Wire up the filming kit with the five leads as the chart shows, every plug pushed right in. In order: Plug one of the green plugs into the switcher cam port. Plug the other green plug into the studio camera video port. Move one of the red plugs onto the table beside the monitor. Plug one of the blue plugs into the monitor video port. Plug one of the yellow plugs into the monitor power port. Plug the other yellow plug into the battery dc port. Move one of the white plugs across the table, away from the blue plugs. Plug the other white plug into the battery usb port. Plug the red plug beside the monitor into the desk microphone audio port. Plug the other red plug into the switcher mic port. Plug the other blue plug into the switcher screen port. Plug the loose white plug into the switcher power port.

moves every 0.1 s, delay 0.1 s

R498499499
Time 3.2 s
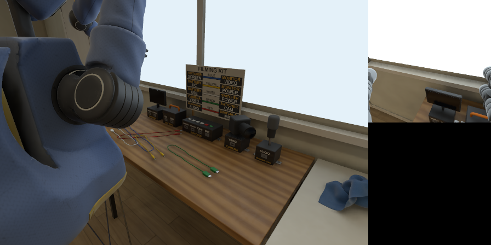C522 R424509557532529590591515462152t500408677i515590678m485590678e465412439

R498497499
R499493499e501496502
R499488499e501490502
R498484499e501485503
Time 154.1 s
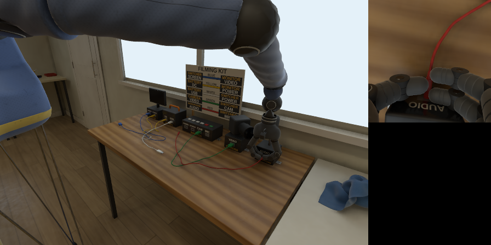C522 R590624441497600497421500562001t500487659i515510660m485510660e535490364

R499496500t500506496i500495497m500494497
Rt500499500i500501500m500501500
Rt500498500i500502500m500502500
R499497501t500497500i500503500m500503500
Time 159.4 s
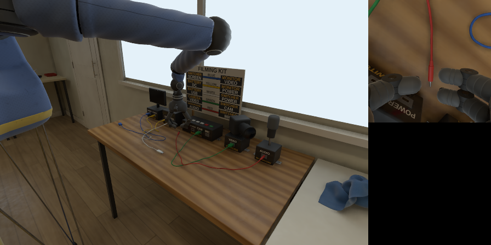C522 R492621524501600501402501519021t500477659i515521660m485521660e525493429

hold
R498502499
R498507499
R496513498500499501500
R495516497500498502500
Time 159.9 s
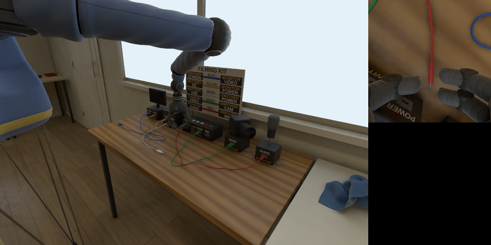C522 R491624523500600500402500519021t500477659i515521660m485521660e524495430

R496516497
R498514498
R498512498
R499509499
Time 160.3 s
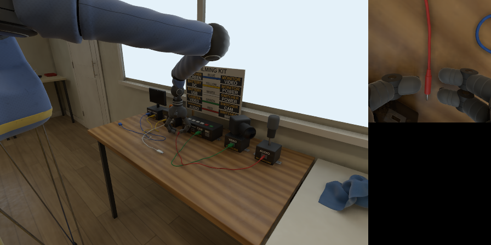C522 R490631523499600500402499518021t500477659i515521660m485521660e523499430

R499505500
R499502500
hold
hold
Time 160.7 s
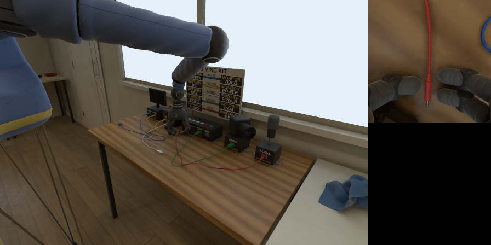C522 R490633523499600500402499518021t500478658i515521660m485521660e523500430

R499503500
R499504500t500503500i500496500m500496500
Rt500504501
R499504499i500496501m500496501
Rt500503501i500496501m500496501
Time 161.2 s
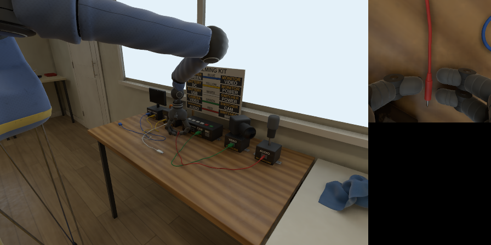C522 R491633523499600501402499518014t500481657i515517659m485518659e523500430

Rt500502501i500496501m500496501
Rt500502501i500496501m500496501
Rt500503501i500496501m500496501
Rt500503501i500496501m500496501
